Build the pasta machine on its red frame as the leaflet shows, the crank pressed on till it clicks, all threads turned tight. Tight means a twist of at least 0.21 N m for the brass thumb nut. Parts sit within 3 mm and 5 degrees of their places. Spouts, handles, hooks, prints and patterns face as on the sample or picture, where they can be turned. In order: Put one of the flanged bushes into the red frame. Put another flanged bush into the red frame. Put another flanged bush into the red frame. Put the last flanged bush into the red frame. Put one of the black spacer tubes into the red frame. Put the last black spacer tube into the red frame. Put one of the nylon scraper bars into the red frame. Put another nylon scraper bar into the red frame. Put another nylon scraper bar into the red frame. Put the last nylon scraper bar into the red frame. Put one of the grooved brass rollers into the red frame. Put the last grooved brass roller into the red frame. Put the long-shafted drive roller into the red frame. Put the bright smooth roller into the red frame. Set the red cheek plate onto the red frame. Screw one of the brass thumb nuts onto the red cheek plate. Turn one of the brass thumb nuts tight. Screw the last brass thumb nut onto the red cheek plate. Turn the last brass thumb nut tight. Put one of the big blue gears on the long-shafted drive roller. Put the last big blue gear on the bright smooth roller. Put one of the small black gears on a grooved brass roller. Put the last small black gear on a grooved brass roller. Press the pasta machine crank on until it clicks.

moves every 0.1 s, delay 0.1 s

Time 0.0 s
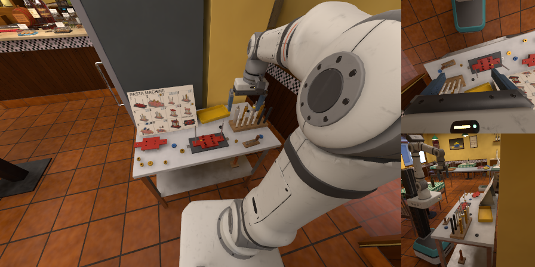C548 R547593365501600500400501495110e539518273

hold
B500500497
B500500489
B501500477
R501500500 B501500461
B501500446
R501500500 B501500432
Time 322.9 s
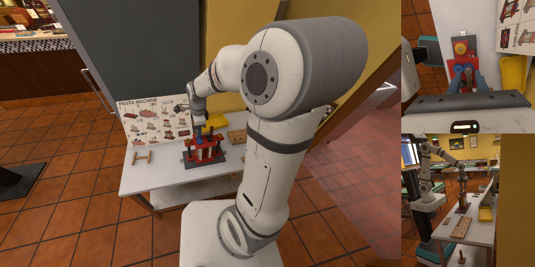C548 R499626363501600501478500598032e529521290

R509455476
R512462469
R513470469
R510479475
R507486483
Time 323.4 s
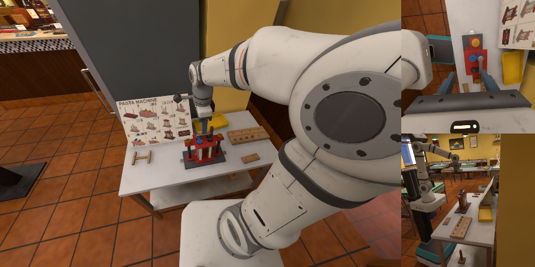C548 R504605350501600501477499597070e538517268

R503493491
hold
R500500500
hold
hold
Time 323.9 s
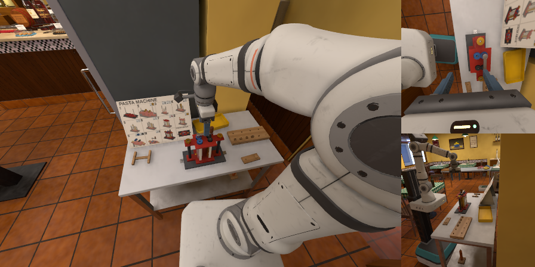C548 R505603347501600501477500597070e539517265

hold
hold
hold
hold
hold
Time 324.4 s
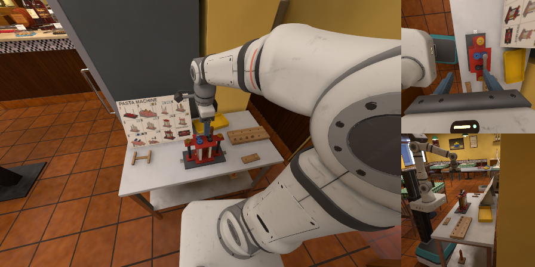C548 R505603347501600501477500597070e539517265

hold
hold
hold
hold
hold
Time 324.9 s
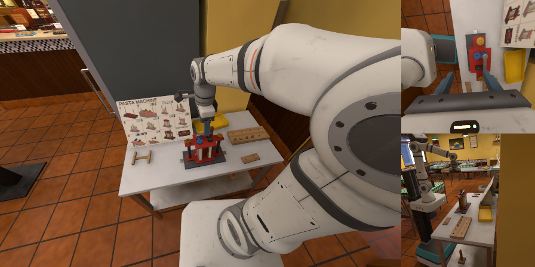C548 R505603347501600501477500597070e539517265

done
